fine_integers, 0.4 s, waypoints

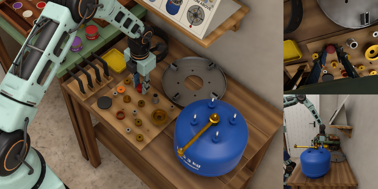R 560 123 34, 0 0 -100, 5 -100 0, 30. Camera -5 -518 1214, 38 43 -82, 73 -68 -2
55974,12326,3419,-31395,-710,18,3008

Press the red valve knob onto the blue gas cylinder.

55785,11840,6543,-31393,-713,9,0
